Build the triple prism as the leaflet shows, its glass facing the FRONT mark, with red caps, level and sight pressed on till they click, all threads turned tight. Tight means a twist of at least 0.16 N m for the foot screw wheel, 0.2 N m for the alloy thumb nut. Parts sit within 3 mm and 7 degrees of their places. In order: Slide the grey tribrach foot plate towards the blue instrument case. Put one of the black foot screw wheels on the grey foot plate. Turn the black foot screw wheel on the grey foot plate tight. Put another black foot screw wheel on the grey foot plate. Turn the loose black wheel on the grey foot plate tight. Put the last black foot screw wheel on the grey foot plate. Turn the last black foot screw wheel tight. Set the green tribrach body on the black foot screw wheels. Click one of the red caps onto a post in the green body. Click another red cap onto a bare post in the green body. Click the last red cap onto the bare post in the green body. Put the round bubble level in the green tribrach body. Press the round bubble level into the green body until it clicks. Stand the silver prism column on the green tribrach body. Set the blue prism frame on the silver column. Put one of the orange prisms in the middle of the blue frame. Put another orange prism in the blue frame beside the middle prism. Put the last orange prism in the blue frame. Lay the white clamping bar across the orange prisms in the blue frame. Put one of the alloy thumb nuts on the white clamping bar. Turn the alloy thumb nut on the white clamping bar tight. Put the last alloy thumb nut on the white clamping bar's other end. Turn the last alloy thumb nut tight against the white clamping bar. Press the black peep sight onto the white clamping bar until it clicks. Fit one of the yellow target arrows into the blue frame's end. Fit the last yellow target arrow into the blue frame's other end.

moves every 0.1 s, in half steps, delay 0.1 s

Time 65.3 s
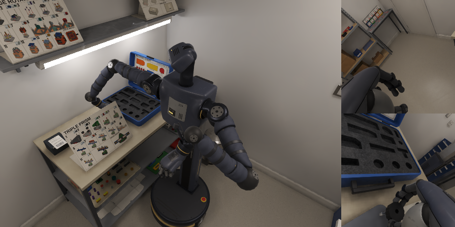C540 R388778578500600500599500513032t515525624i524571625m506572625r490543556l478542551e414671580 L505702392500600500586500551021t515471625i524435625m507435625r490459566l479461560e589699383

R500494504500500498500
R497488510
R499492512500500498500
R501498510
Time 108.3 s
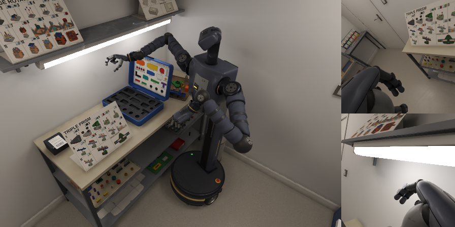C540 R403685614436566460423440523054t515513624i524582626m507581626r490540566l479539560e509660685 L513702470501600500598499519021t515471625i524435625m507435625r490459566l479461560e589699433

B500500422
R502498499 L500500500 B500500425
B500500430
B500500436
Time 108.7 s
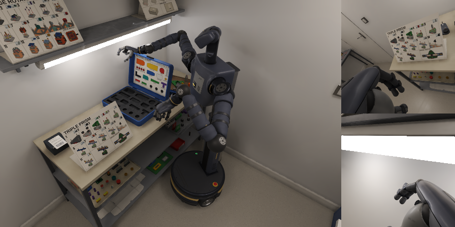C540 R418685653429566475431440540054t515513624i524582626m507581626r490540566l479539560e537660698 L493701488501600500600499497021t515471625i524435625m507435625r490459566l479461560e558699435

R501500497 L502500499 B500500444
B500500452
B500500462
R498500497 L501500497 B500500473
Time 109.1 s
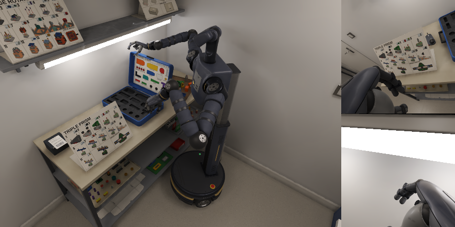C540 R432685676426566485437440549054t515513624i524582626m507581626r490540566l479539560e557660703 L482701502500600500598499482021t515471625i524435625m507435625r490459566l479461560e539699440

L502500496 B500500485
R498498494
R499498496
L500500497 B500500499
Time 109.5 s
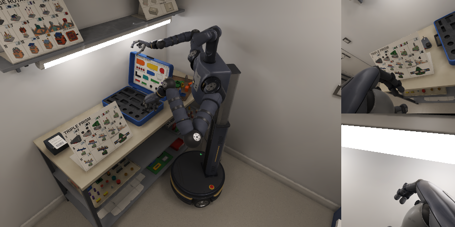C540 R435685679426566487438440551054t515513624i524582626m507581626r490540566l479539560e560660704 L480701504500600500598499479021t515471625i524435625m507435625r490459566l479461560e536699441

B500500497
B500500496
B500500495
B500500494
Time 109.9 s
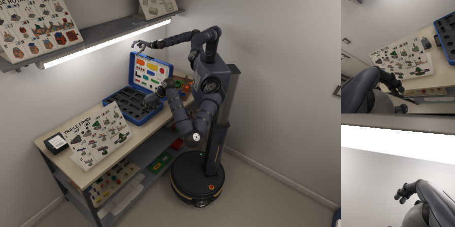C540 R436685681425566488439440552054t515513624i524582626m507581626r490540566l479539560e561660704 L480701505500600500598500478021t515471625i524435625m507435625r490459566l479461560e535699441

B500500492
B500500491
B500500491
B500500490
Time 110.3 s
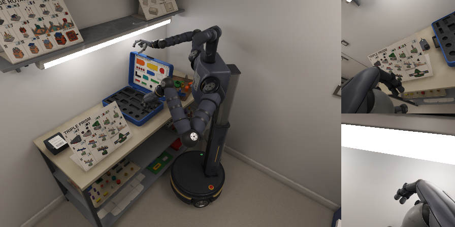C540 R439685684425566490440440553054t515513624i524582626m507581626r490540566l479539560e564660704 L478701507500600500597500476021t515471625i524435625m507435625r490459566l479461560e531699442

B500500489
B500500488
R500500500 B500500487
B500500486
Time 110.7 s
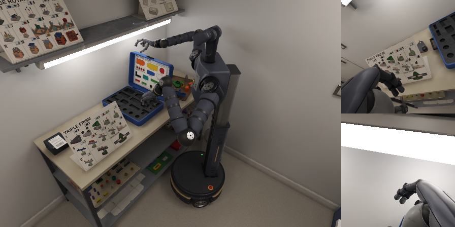C540 R443685689425566493442440555054t515513624i524582626m507581626r490540566l479539560e569660705 L476701511500600500596500472021t515471625i524435625m507435625r490459566l479461560e527699444

B500500486
B500500485
B500500485
B500500484
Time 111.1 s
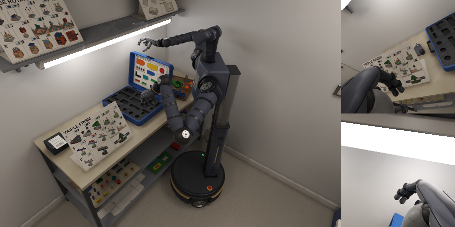C540 R448685695425566496445440558054t515513624i524582626m507581626r490540566l479539560e575660705 L473701516500600500595500468021t515471625i524435625m507435625r490459566l479461560e521699446

B500500484
B500500483
B500500482
B500500482
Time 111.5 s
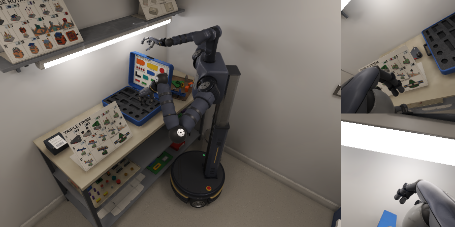C540 R455685702425566500448440560054t515513624i524582626m507581626r490540566l479539560e582660705 L471701521500600500593500463021t515471625i524435625m507435625r490459566l479461560e515699450

B500500482
B500500482
B500500482
B500500482
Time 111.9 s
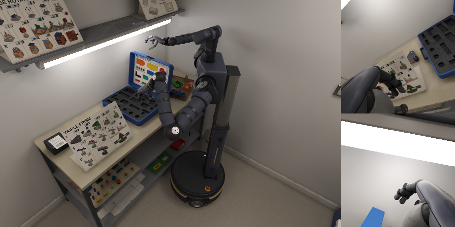C540 R462685709425566504451440563054t515513624i524582626m507581626r490540566l479539560e589660705 L468701527500600500591500458021t515471625i524435625m507435625r490459566l479461560e509699453

B500500481
B500500481
B500500482
B500500483
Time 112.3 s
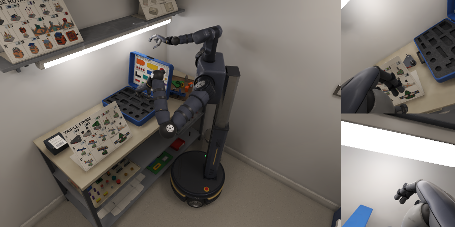C540 R470685715425566508455440566054t515513624i524582626m507581626r490540566l479539560e597660704 L466701534500600500589500453021t515471625i524435625m507435625r490459566l479461560e503699457

B500500483
B500500483
B500500483
B500500504
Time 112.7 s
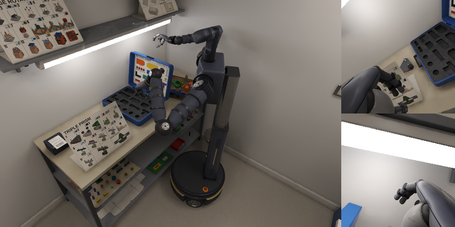C540 R477685720425566511458440568054t515513624i524582626m507581626r490540566l479539560e602660704 L465701539500600500586500450021t515471625i524435625m507435625r490459566l479461560e498699461

hold
hold
hold
hold
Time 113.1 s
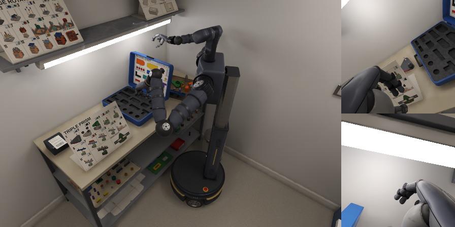C540 R474685718425566511457440567054t515513624i524582626m507581626r490540566l479539560e601661704 L465702537500600500587500451021t515471625i524435625m507435625r490459566l479461560e499699460

hold
hold
hold
hold
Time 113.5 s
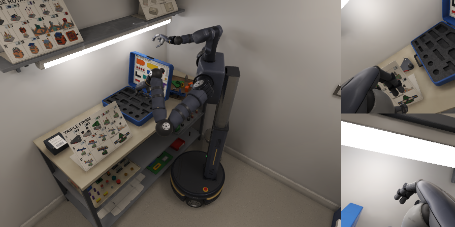C540 R475685719425566510457440567054t515513624i524582626m507581626r490540566l479539560e601660704 L465701537500600500587500451021t515471625i524435625m507435625r490459566l479461560e499699460

hold
hold
hold
hold
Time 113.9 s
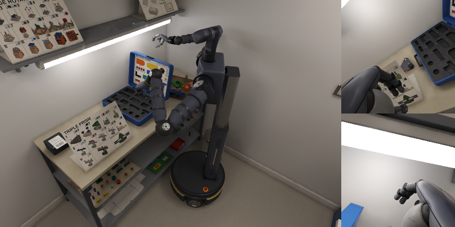C540 R475685718425566511457440567054t515513624i524582626m507581626r490540566l479539560e601660704 L465701537500600500587500451021t515471625i524435625m507435625r490459566l479461560e499699460

hold
hold
hold
B500500503
B500500507
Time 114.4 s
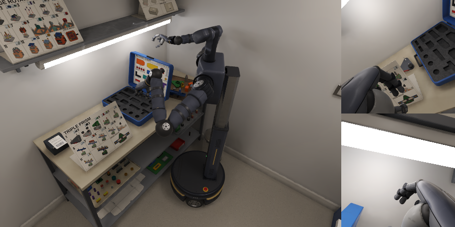C540 R475685718425566510457440567054t515513624i524582626m507581626r490540566l479539560e601660704 L465701537500600500587500451021t515471625i524435625m507435625r490459566l479461560e499699460

B500500510
B500500508
R500504500500500497500 B500500497
R506520509500502490500 L499500502
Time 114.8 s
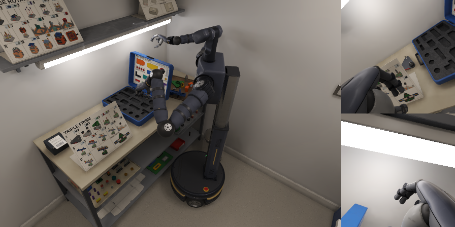C540 R471685716425566509455440566054t515513624i524582626m507581626r490540566l479539560e598660704 L466701535500600500588500453021t515471625i524435625m507435625r490459566l479461560e502699458

R513540522499504482500 L501500506
R514568532500504470500
R509584532498504462500 L501500498
R507586528497504463500 L499500494
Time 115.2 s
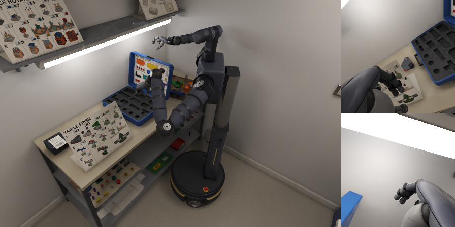C540 R476696722438578511448449568054t515513624i524582626m507581626r490540566l479539560e597658705 L466701536500600500588500452021t515471625i524435625m507435625r490459566l479461560e500699459

R507580528496504468500
R509572529496506472500
R509570529496506475500
R508568530497506478500
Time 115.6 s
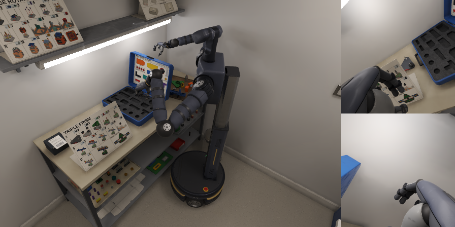C540 R478712727456589510441462571054t515513624i524582626m507581626r490540566l479539560e593660706 L466701536500600500588500452021t515471625i524435625m507435625r490459566l479461560e500699459

R504566528495506479500
R501562526496508482500
R502560524495508484500
R501564526495508484500
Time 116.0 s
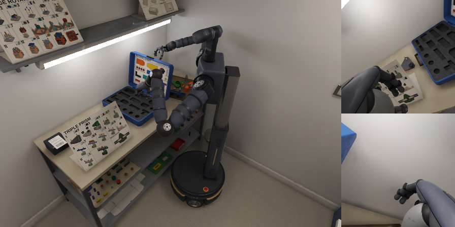C540 R479726733470595509439474575054t515513624i524582626m507581626r490540566l479539560e587666708 L466701536500600500588500452021t515471625i524435625m507435625r490459566l479461560e500699459

R503566527496508485500
R501566526497508488500
R500564527497508488500
R500568527497510488500
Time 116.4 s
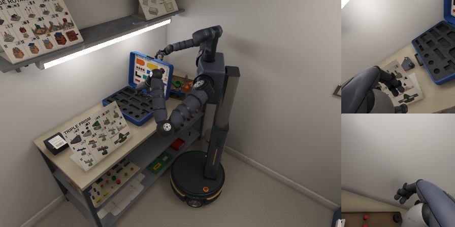C540 R480742740482598506442484580054t515513624i524582626m507581626r490540566l479539560e580677710 L466701536500600500588500452021t515471625i524435625m507435625r490459566l479461560e500699459

R500574530497512488500
R502578531495512489500
R502578528497512490500
R502572524497512490500
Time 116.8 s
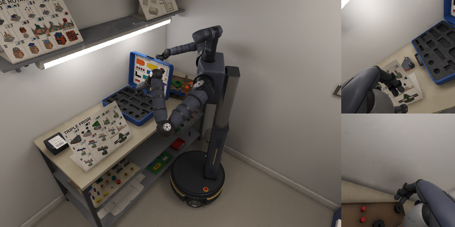C540 R480756745491599504447491584054t515513624i524582626m507581626r490540566l479539560e574686709 L466701536500600500588500452021t515471625i524435625m507435625r490459566l479461560e500699459

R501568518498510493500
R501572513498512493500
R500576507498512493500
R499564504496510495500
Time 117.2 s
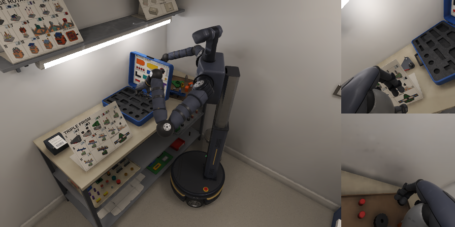C540 R481774750498600502455498589054t515513624i524582626m507581626r490540566l479539560e566699706 L466701536500600500588500452021t515471625i524435625m507435625r490459566l479461560e500699459

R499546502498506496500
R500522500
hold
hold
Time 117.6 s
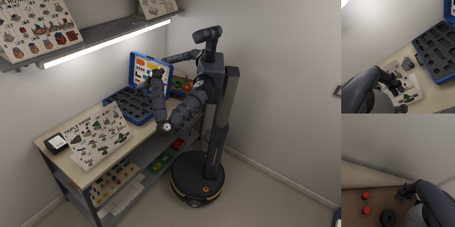C540 R481783750500600500458500591054t515513624i524582626m507581626r490540566l479539560e563703704 L466701536500600500588500452021t515471625i524435625m507435625r490459566l479461560e500699459

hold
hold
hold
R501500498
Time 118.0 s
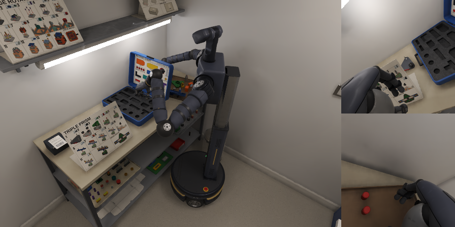C540 R481782750500600500458500591054t515513624i524582626m507581626r490540566l479539560e563703704 L466701536500600500588500452021t515471625i524435625m507435625r490459566l479461560e500699459

R505498484499498502500
R511498468
R521496458499500502500
R528496456499502502500
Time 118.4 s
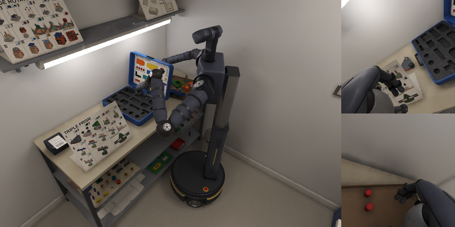C540 R482782745499600500457500590054t515513624i524582626m507581626r490540566l479539560e567701706 L466701536500600500588500452021t515471625i524435625m507435625r490459566l479461560e500699459

R523500465
R515504479500502497500
R507504490
hold
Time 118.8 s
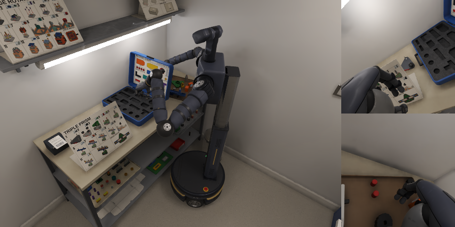C540 R487782739499600500458500591054t515513624i524582626m507581626r490540566l479539560e570699707 L466701536500600500588500452021t515471625i524435625m507435625r490459566l479461560e500699459

hold
hold
R504508491
R506518485t500502500i500497500m500498500
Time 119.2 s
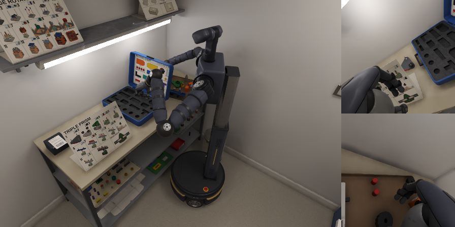C540 R487782739500600500459500591054t515513624i524582626m507581626r490540566l479539560e570699706 L466701536500600500588500452021t515471625i524435625m507435625r490459566l479461560e500699459

R506530485t501506500i500498500m500497500
R504538491t500502500i500498500m500498500
R502538494e492514494
R501530498t500503500i500496500m500495500
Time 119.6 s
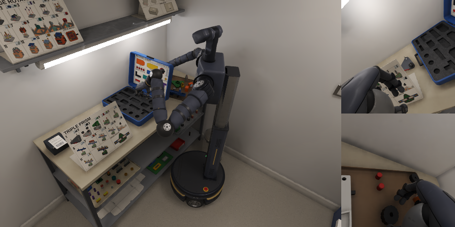C540 R488789736500600500458500591048t515516624i524580626m507579626r490540566l479539560e569702705 L466701536500600500588500452021t515471625i524435625m507435625r490459566l479461560e500699459

R500516500t500510500i500488500m500489500
Rt501510499i499495500m500495499r500500499l500500499
R500500500502498501500t500501500i500497500m500497500r500500501l500501500
Rt500504499i500496499m500496499
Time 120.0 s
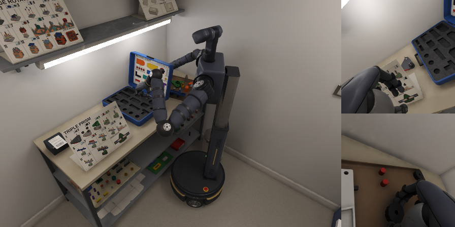C540 R488792736500600500459500591035t515521625i524572626m507572626r490540566l479539559e568703705 L466701536500600500588500452021t515471625i524435625m507435625r490459566l479461560e500699459

R500498500500500500500t501517496i499487497m499488497r500500498l500500499
Rt503533489i498482495m499483494l500500497
Rt504538485i498481494m499482492r500500497l501500497
R500498500t503535487i498483495m500484493r500500497l501501497
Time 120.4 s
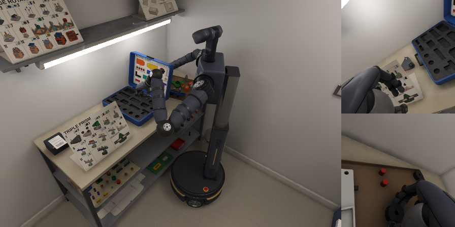C540 R488792736500600500458500591032t515523624i524570625m506569625r490540564l478539557e568703705 L466701536500600500588500452021t515471625i524435625m507435625r490459566l479461560e500699459

R500484500502496501500t503532489m500484494r500500497
R500466500502488501500t502529491i497485496m500485495l500500498
R501436496506470502500t501525493i498487497m500488496r500500497l500500498
R499408492511454505500t501521494i498489497m500490496l500500498
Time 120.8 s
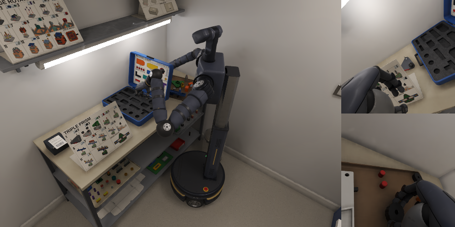C540 R488787736499600501452499588031t516523624i524570625m506569625r490540561l479540555e572697707 L466701536500600500588499452021t515471625i524435625m507435625r490459566l479461560e500699459

R498384486513442509500t501518496i499490498m500491497r500501497l500501498
R495374479515438513500t501515496i499492498m500492497l500501498
R495376474517442515500t500515497m500493498r500501498l500501498
R491384471515446516500r500501498
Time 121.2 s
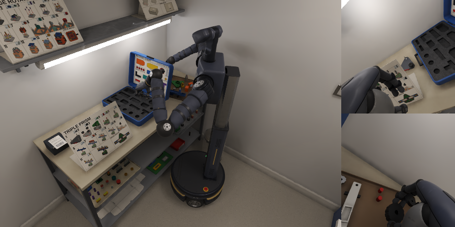C540 R487763733489599510421485560032t515522624i524570625m506570625r490541558l478541552e582675710 L466701536500600500588500452021t515471625i524435625m507435625r490459566l479461560e500699459

R489390467515448516500t501518496i498491498m500491497
R490396466516450519500t502520495i498491498r500501499
R494408468514456518500r500502499
R496420472514462515500
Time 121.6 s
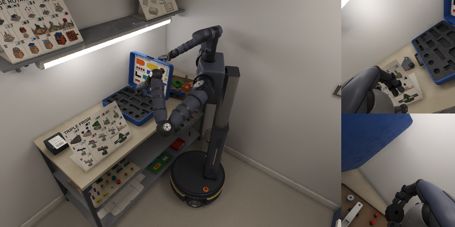C540 R484740726472595515408469525032t515522624i524570625m506569625r490542556l478541551e589659707 L466701536500600500588499452021t515471625i524435625m507435625r490459566l479461560e500699459

R495424476514466515500i499490498
R497424478515468516500
R502418477517468520500m500490497
R508410476521466523500
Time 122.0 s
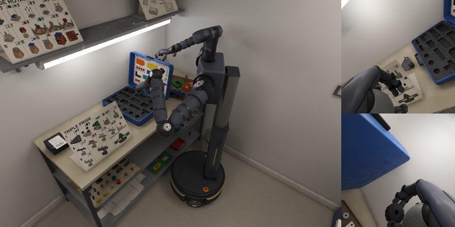C540 R483723721457589517410457497032t515522624i524569625m506569625r490543556l478541551e598656704 L466701536500600500588499452021t515471625i524435625m507435625r490459566l479461560e500699459

R518400476523464527500
R526396472525464531500
R535394469527464535500t501518496i498491498m500491497
R540398470526466536500
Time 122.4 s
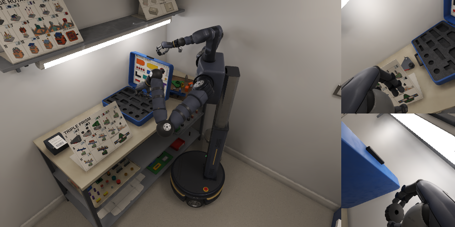C540 R486701715436574518425443466032t515522624i524569625m506569625r490543556l478541551e611660699 L466701536500600500588500452021t515471625i524435625m507435625r490459566l479461560e500699459

R533420475519474531500m500492497
R522448484512484521500
R510474493505492511500
R503492500502496504500
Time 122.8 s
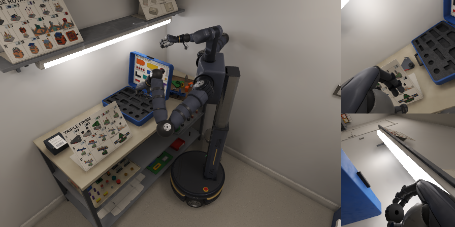C540 R492685710420558515444436447032t515522624i524570625m506569625r490543556l478541551e618664695 L466701536500600500588500452021t515471625i524435625m507435625r490459566l479461560e500699459

hold
hold
B500500501
B500500505
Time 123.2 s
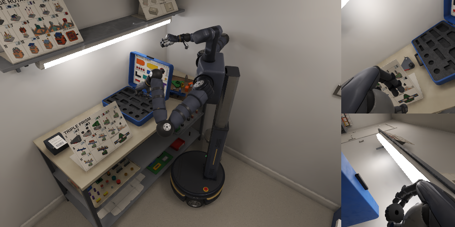C540 R492685710419557514445436446032t515522624i524570625m506569625r490543556l478541551e618665695 L466701536500600500588500452021t515471625i524435625m507435625r490459566l479461560e500699459

B500500512
B500500522
R497500498 B500500531
L500500497 B500500539
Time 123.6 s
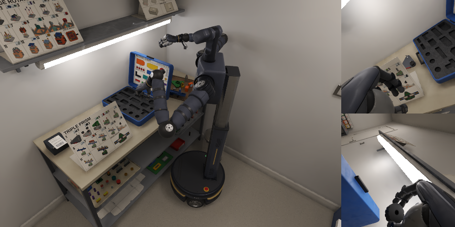C540 R486685707419557511448436444032t515522624i524570625m506569625r490543556l478541551e611665697 L467701531500600500590499456021t515471625i524435625m507435625r490459566l479461560e507699455

R498498496 B500500547
B500500554
L501500499 B500500561
R500500497 B500500566
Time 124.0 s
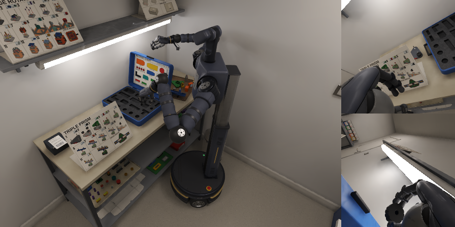C540 R469685693418557501455436438032t515522624i524570625m506569625r490543556l478541551e596665700 L473701517500600500594500467021t515471625i524435625m507435625r490459566l479461560e520699447

L500500497 B500500572
B500500576
B500500580
L502500499 B500500582
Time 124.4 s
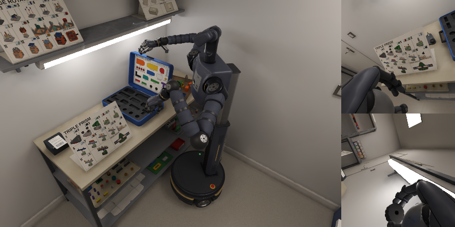C540 R446685667420557483469436430032t515522624i524570625m506569625r490543556l478541551e568665700 L486701495500600500599499488021t515471625i524435625m507435625r490459566l479461560e547698437

B500500583
R500500500 B500500583
B500500583
B500500582
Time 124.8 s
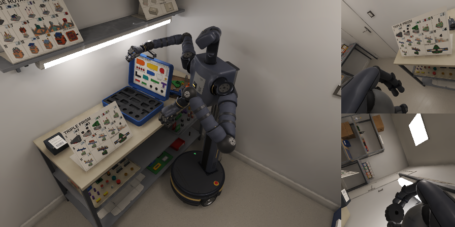C540 R424685626427557462489436424032t515522624i524570625m506569625r490543556l478541551e529665690 L510701472500600500599500515021t515471625i524435625m507435625r490459566l479461560e589698433

B500500579
R502498500 B500500575
B500500571
B500500566
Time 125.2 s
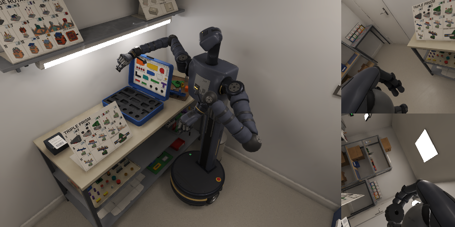C540 R415685588438557446507436424032t515522624i524570625m506569625r490543556l478541551e503665675 L535701458500600500593500538021t515471625i524435625m507435625r490459566l479461560e620698438

R500500502 B500500560
B500500553
B500500545
B500500537
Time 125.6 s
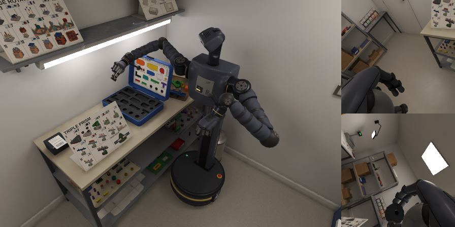C540 R414685559448557436520436426032t515522624i524570625m506569625r490543556l478541551e487665661 L555701452500600500585500553021t515471625i524435625m507435625r490459566l479461560e641698446

R499500504 L498500502 B500500529
B500500520
B500500511
R499498504 B502500503
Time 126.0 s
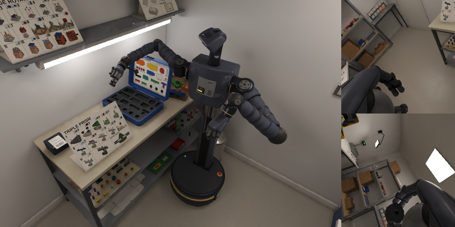C540 R416685547453557433526436428032t515522624i524570625m506569625r490543556l478541551e481665655 L564702450500600500580500560021t515471625i524435625m507435625r490459566l479461560e648699450

B509500499
L498500500 B520500496
B532500494
B542500493
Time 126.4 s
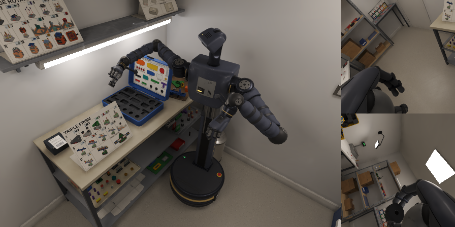C540 R413684544453557432526436428032t515522624i524570625m506569625r490543556l478541551e478665649 L561701447500600500580500559021t515471625i524435625m507435625r490459566l479461560e643699443

B551500492
B558499491
B563499490
B566499491
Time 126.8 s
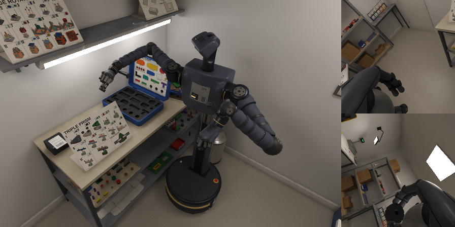C540 R399685529451557434524436427032t515522624i524570625m506569625r490543556l478541551e467665632 L544701427500600500582500557021t515471625i524435625m507435625r490459566l479461560e626699422

B567499491
B566499490
B563500491
B558500493
